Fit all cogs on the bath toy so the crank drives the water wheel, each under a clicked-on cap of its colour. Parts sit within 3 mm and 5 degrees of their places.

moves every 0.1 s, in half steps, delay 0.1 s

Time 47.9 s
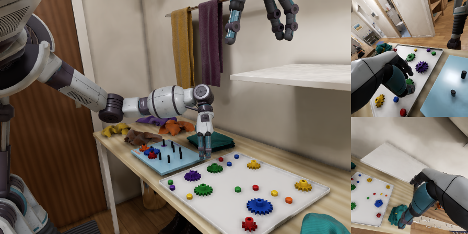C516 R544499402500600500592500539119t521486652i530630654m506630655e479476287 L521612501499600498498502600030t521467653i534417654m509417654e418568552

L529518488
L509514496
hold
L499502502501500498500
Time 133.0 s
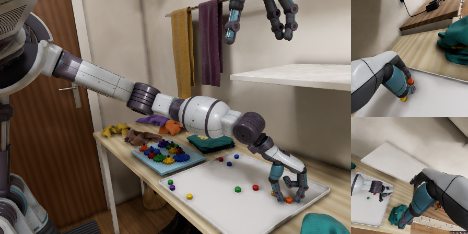C516 R544498402500600501592499539119t521486652i530630654m506630655e479475287 L579625434500600492402501519015t522467653i523418655m509446593e462552511

hold
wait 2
Li499499499
Li500502500
Lt499496500i500505500
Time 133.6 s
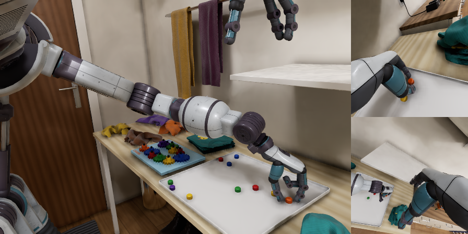C516 R544498402500600501592500539119t521486652i530630654m506630655e479475287 L579625434500600492402501518015t522467653i523417655m509446593e462552511

Lt500494500
Lt500496500i501506500
Lt500497500
Lt500497500
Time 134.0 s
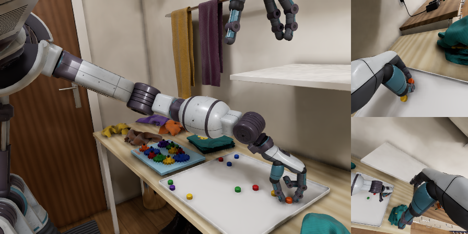C516 R544498402500600501592500539119t521486652i530630654m506630655e479475287 L579625434500600492402501518008t522463653i524423655m509446593e462552511

Lt500501500
Lt500497499i500505498m500500498
Lm500501496
L500498500t501495499i501505499
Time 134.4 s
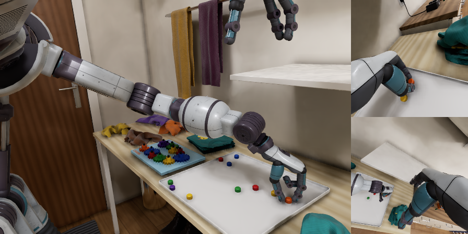C516 R544498402500600501592500539119t521486652i530630654m506630655e479475287 L579625434500600492402501518007t521463653i524425655m509446591e462552511

L500494500m500500496
L500482500m500500496
L496468502t500496499
L482456517m500499497
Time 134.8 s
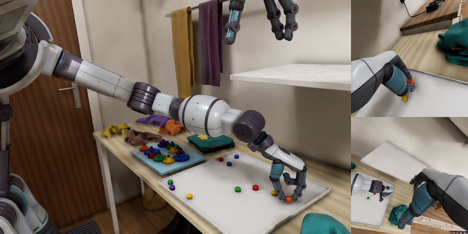C516 R544498402500600501592500539119t521486652i530630654m506630655e479475287 L579622434500600492402501518006t522462653i524425655m509446586e462552512

L462454537
L439466558e462498590
L422482574e447502601
L412494582501502503500e436506604
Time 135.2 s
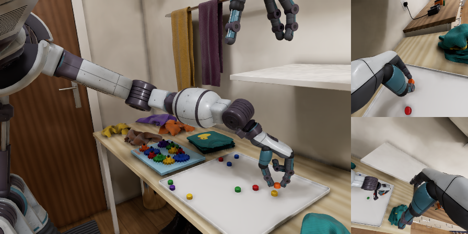C516 R544499401500600501592500539119t521486652i530630654m506630655e479475287 L570614443500600492402502518007t521462653i524425655m509445584e458550524

L411496581e429506600
L412496582e427502596
L412496582499502502500e424496594
L412498582499504502500e420492589
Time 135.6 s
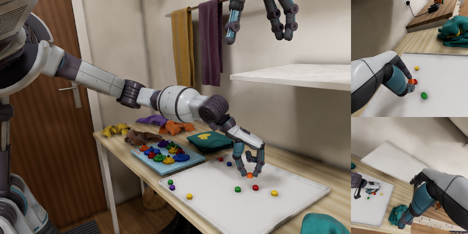C516 R544498402500600501592499539119t521486652i530630654m506630655e479476287 L552613459500600492402502519007t521462653i524426655m509445584e443552544

L410496582e417488585
L411494583
L411496583501502503500
L412498582501504503500
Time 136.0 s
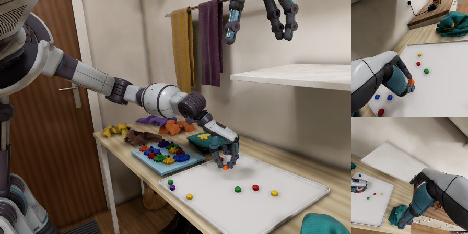C516 R544498402500600501592500539119t521486652i530630654m506630655e479475287 L534612476500600492402502520007t521462653i524426655m509445584e426550562

L412496582e408468570
L412496582
L412494582499504502500
L411498583
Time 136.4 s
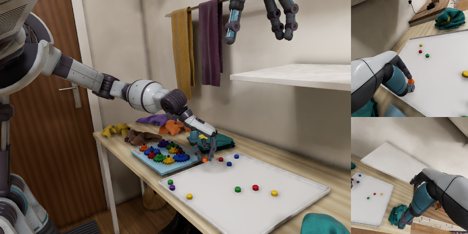C516 R544498402500600501592499539119t521486652i530630654m506630655e479475287 L516610492500600493402501522007t521462653i524426655m509445584e407545576

L411496583t501495499m500500499
L412496582501502503500e401448548
L412496582e401442544
L414496583501502503500e398440537
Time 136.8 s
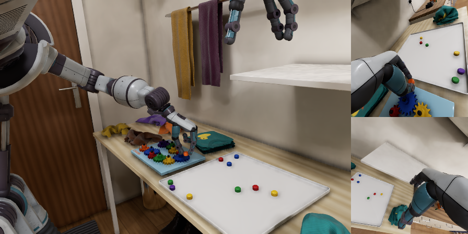C516 R544498402500600501592500539119t521486652i530630654m506630655e479475287 L498610509499600493403501524006t522462653i524425655m509445583e385536587

L412498582499504502500e395440530
L412496582e397436524
L412498582
L414496583
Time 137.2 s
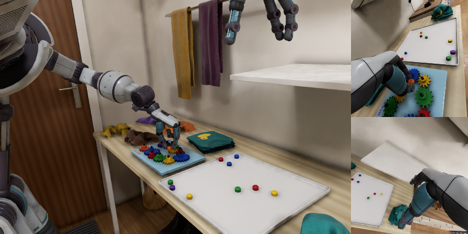C516 R544499402500600501592500539119t521486652i530630654m506630655e479476287 L480609526499600493403501526006t522462653i524425655m509445583e364524593

L412498582499502502500
L412496582
L413496580500502500500
L420498573502502501500
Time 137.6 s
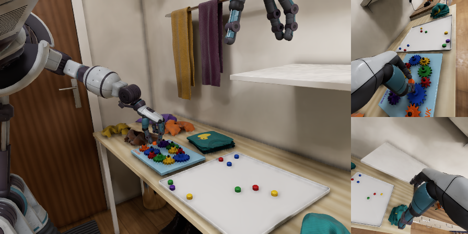C516 R544498402500600501592500539119t521486652i530630654m506630655e479476287 L462608542499600492404501527006t522462653i524425655m509445583e343510595

L430502565
L452506545
L470510528
L487508513
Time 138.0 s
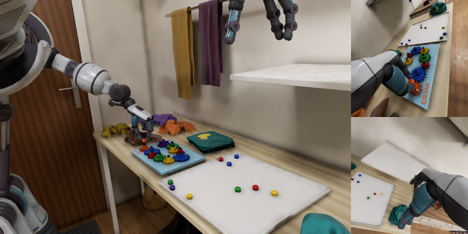C516 R544498402500600501592499539119t521486652i530630654m506630655e479476287 L449608554499600493404501528006t522462653i524425655m509445583e330500593

hold
hold
hold
L502502501
L504506500
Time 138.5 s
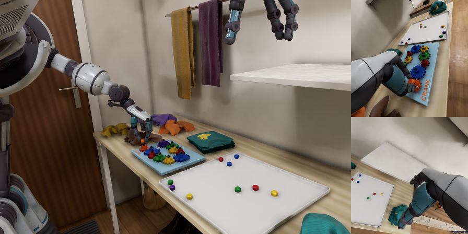C516 R544498402500600501592500539119t521486652i530630654m506630655e479475287 L448609555498600493404500528006t522462653i524425655m509445583e329499593

L504510500
L503512499
L500512500
L500512500
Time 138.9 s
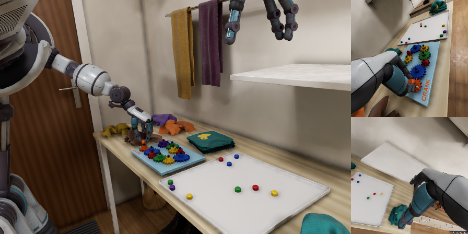C516 R544498402500600500592500539119t521486652i530630654m506630655e479475287 L449611555498600493404500527006t522462653i524425655m509445583e330500593

L500512500
L500512500
L499510502
L499506502t502496499i500503499
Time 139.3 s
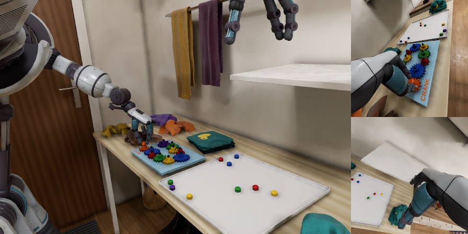C516 R544498402500600501592500539119t521486652i530630654m506630655e479475287 L449613555498600493404500528006t522462653i524425655m509445583e331502593

hold
hold
hold
Lt500498500i500502500
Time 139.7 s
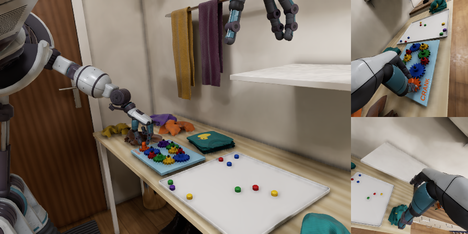C516 R544499402500600501592500539119t521486652i530630654m506630655e479475287 L449613555498600493404500528006t523462653i524425655m509445583e331502593

L498502499t500499500i500501500
L498500499t500501500i500499500
L500498500
Lt500501500i500499500
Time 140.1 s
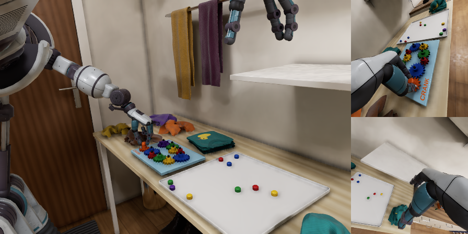C516 R544499402500600501592500539119t521486652i530630654m506630655e479476287 L449614555498600493404500528008t523463653i524424655m509445583e331502593

L500494500t500501500i500499500
L503482499t500504500i499496500
L510470495t500504500
L538472481i499495500m500500503
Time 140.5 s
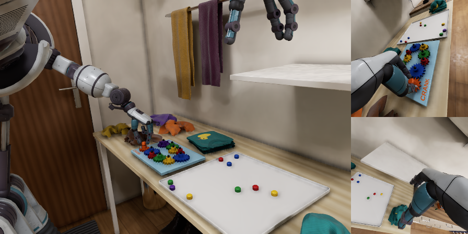C516 R544498402500600501592500539119t521486652i530630654m506630655e479476287 L449612555498600493404500527011t522465653i523422655m509445583e330501593

L568482465500502500500
L592494452t499500500e580550513
L605498446500504500500m500500503
L611502445500504500500
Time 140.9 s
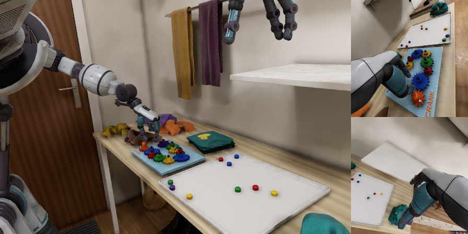C516 R544498402500600500592499539119t521486652i530630654m506630655e479475287 L460608549498600493404500528016t522468653i523417655m509445586e339507594

L608504443500504500500m500500503
L608502443m500500503
L608502443501504498500
L608504443501504498500m500500503e610544485
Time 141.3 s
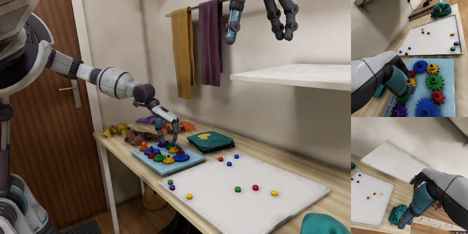C516 R544498402500600500592500539119t521486652i530630654m506630655e479475287 L483609538497600493405500531016t521468653i523417655m509446589e361519595

L607506445501504498500
L608508446501504498500
L607514445500504500500
L607518445498504499500
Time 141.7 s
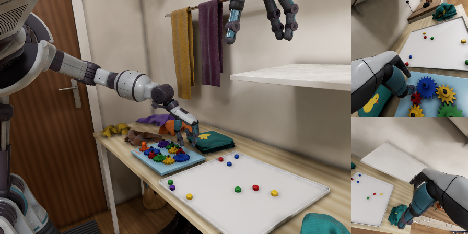C516 R544498402500600500592500539119t521486652i530630654m506630655e479475287 L505610526497600493406500534016t521467653i523417655m509446592e384528590

L607518445499504497500
L604520445e605528451
L604520445501502498500
L595520452501502498500
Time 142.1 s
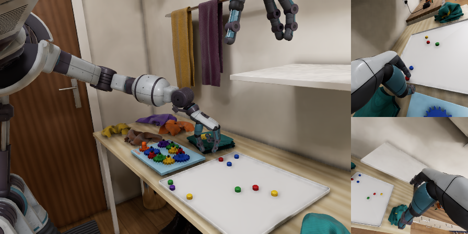C516 R544498402500600500592500539119t521486652i530630654m506630655e479475287 L527614515497600492407500536016t521467653i523417655m509446592e406536581

L579524458
L552522474
L527518487
L509512496
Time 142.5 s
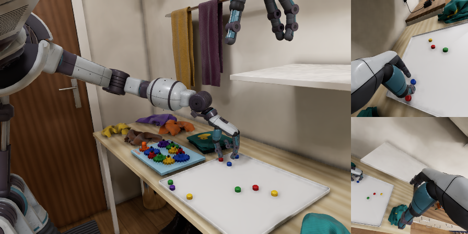C516 R544499401500600500592500539119t521486652i530630654m506630655e479475287 L543618506496600492407499537016t521467653i523417655m509446592e422540571

hold
hold
hold
L500502500
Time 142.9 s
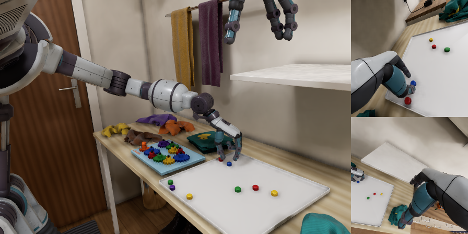C516 R544498402500600500592499539119t521486652i530630654m506630655e479475287 L545619506497600493407500537016t521467653i523417655m509446592e423541570

L499506502
L499510502
L497512501
L500512500
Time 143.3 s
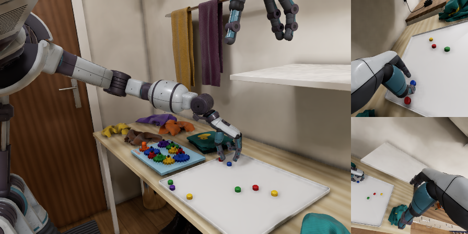C516 R544498402500600501592500539119t521486652i530630654m506630655e479475287 L545620506497600493407500537016t521467653i523417655m509446592e423541570

L500512500
L501512498
L499512497
L500512500
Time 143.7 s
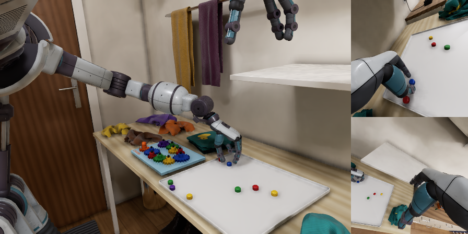C516 R544498402500600501592500539119t521486652i530630654m506630655e479475287 L545623506497600493407500537016t521467653i523417655m509446592e423542569

L500510500
L500510500
L500512500
L500500500
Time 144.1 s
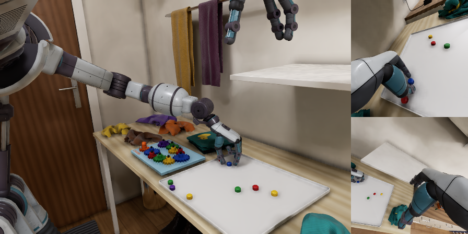C516 R544498402500600501592500539119t521486652i530630654m506630655e479475287 L545625506498600493407501537016t521467653i523417655m509446592e423543568

Li500499500
hold
hold
Li500499500
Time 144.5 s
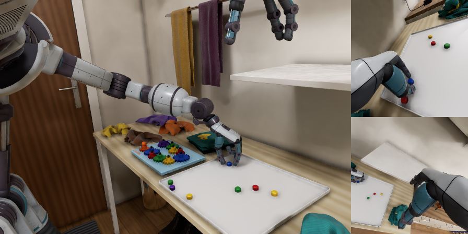C516 R544499402500600501592500539119t521486652i530630654m506630655e479475287 L545625506498600493407500537015t521467653i523417655m509446592e423544568

hold
Lt500499500i500502500
Lt500496500i500505500
Lt500496500
Lt500496500i501505500
Lt500497500i501505500
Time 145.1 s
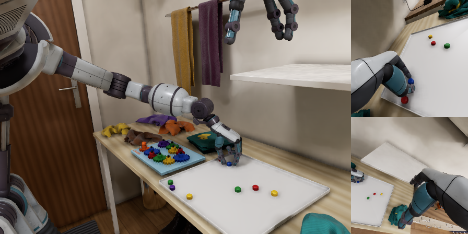C516 R544498402500600501592500539119t521486652i530630654m506630655e479475287 L545625506497600493407500537011t522464653i523421655m509446592e423544568

Lt500497500
Lt500501500i500501500
Lt500497499i500504499m500500499
Lt500496499m500500496
L499498502t500495499i500505499
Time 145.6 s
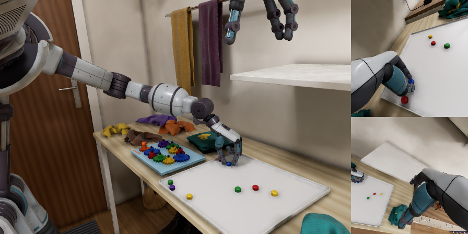C516 R544498402500600501592500539119t521486652i530630654m506630655e479475287 L545625506497600493407500537007t522463653i524424655m509446592e423544568

L499492502i501505499m500500496
L499478502m500500496
L494462501t501495499m500500496
L471452512500502500500m500500497
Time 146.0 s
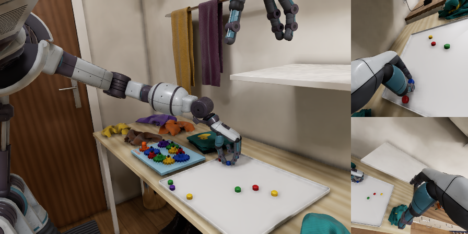C516 R544498402500600501592500539119t521486652i530630654m506630655e479475287 L544623506497600493407500537006t521462653i524425655m509445587e422543569

L443452526
L415464541
L397476546e408470558
L388484549499502502500
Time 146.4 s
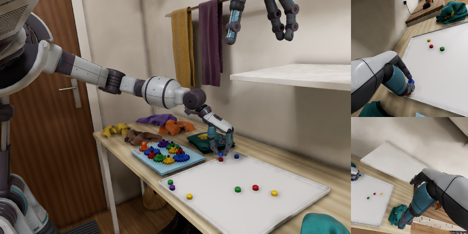C516 R544499401500600501592500539119t521486652i530630654m506630655e479475287 L535614510498600493407501538006t521462653i524425655m509445584e413538577

L391484549499504502500
L391486549499504502500
L388488549
L388492549499504502500
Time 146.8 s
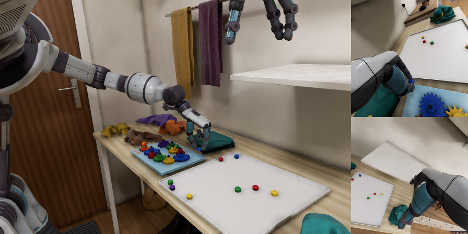C516 R544498402500600501592500539119t521486652i530630654m506630655e479475287 L512610520498600493408501539006t521462653i524425655m509445584e392532587

L388494549
L387496551e394448525
L387496551499502502500
L389496550499504502500
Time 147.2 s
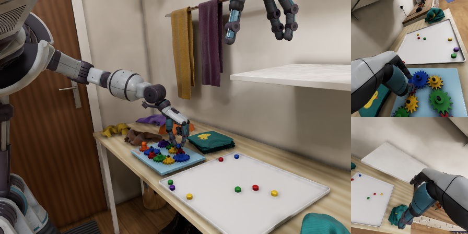C516 R544498402500600501592500539119t521486652i530630654m506630655e479475287 L489608530498600493409501541006t521462653i524425655m509445584e369523593

L391498549
L400500545
L414502538
L441506526499502502500
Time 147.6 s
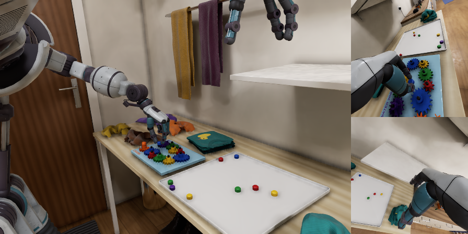C516 R544498402500600501592500539119t521486652i530630654m506630655e479476287 L468607540498600493409501542006t521462653i524425655m509445584e348512595

L466510516
L486508507
hold
hold
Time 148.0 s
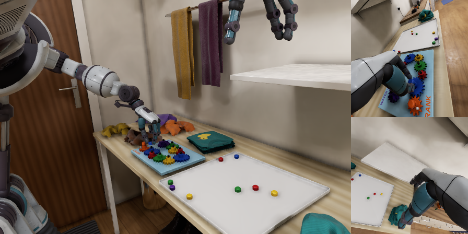C516 R544498402500600501592500539119t521486652i530630654m506630655e479476287 L459609544498600493410501543006t521462653i524425655m509445584e340508595

hold
L500500500
L502502501
L503506499
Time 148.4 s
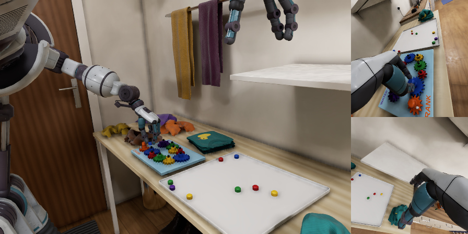C516 R544498402500600501592500539119t521486652i530630654m506630655e479475287 L459609544497600493410501543006t521462653i524425655m509445584e340508595

L503508499
L502508501
L502508501
L500510500
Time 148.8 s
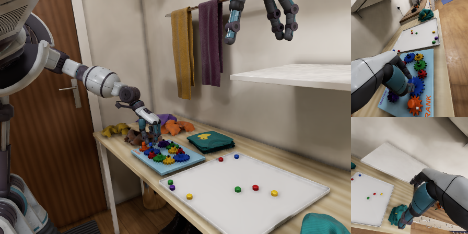C516 R544499402500600501592500539119t521486652i530630654m506630655e479475287 L459610544497600493410501543006t521462653i524425655m509445584e341509595

L500512500
L500512500
L500510500
L500510500
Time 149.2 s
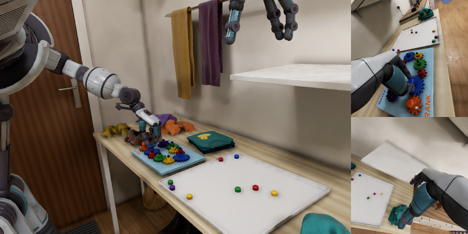C516 R544498402500600501592500539119t521486652i530630654m506630655e479475287 L459612544497600493410501543006t521462653i524425655m509445584e342509595

hold
hold
L500504500
hold
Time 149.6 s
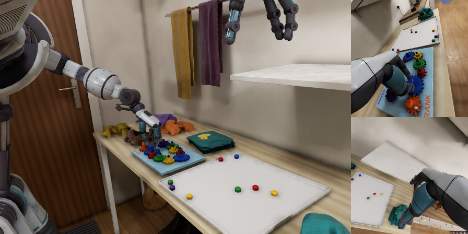C516 R544498402500600501592500539119t521486652i530630654m506630655e479475287 L459613544497600493410501543006t522462653i524425655m509445584e342510595

Lt501497499i500503499m500500499
Lt500499500i500501500m500500499
L500502500t500501500i500499500m500500501
Lm500500501
L500498500t500501500i500499500
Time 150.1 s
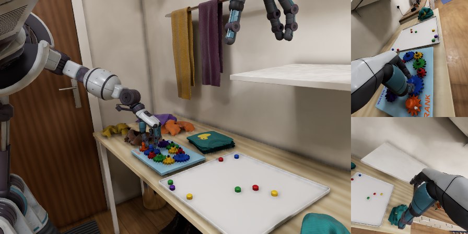C516 R544499402500600501592500539119t521486652i530630654m506630655e479476287 L459613544497600493410501543008t521463653i524425655m509445583e342510595

Lt500501500i500499500
L500494500t500503500i499497500
L503482499t500505500i499493500m500500502
L509470494m500501504
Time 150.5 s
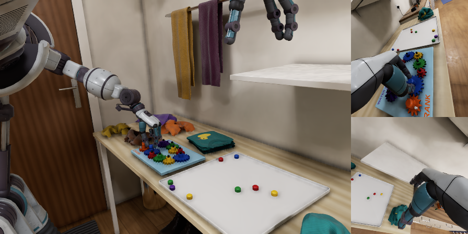C516 R544498402500600501592500539119t521486652i530630654m506630655e479475287 L459613544497600493410501543010t521465653i524423655m509445584e342510595

L532472473t500502500m499500506
L557482448t500499500m499500506
L577494431m500500503e582544502
L589500424m500500502e595550499
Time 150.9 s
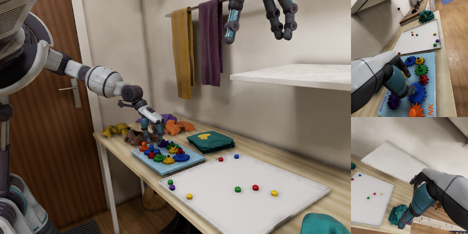C516 R544498402500600500592499539119t521486652i530630654m506630655e479475287 L465608539497600493410501543017t521468653i523417655m508446590e346512595

L593502422
L590506418
L589502419
L589504419
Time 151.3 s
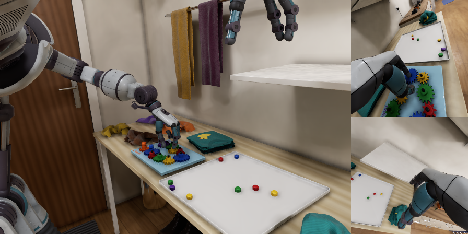C516 R544499402500600500592500539119t521486652i530630654m506630655e479475287 L483608523497600492410500543016t521467653i523416655m508446592e367523594

L589506419m500500501e606548468
L589508419e606544464
L591510421e605544458
L589512419e602544451
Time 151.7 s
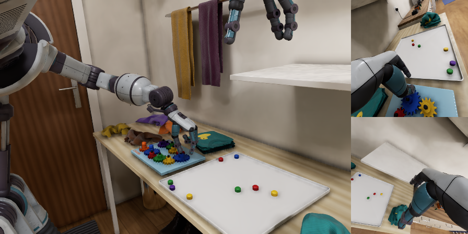C516 R544498402500600500592499539119t521486652i530630654m506630655e479475287 L502609506497600493410500543016t521467653i523416655m508446593e389534587

L589510419e601540446
L589508419e599534442
L589512419e598532436
L591512421e595526433
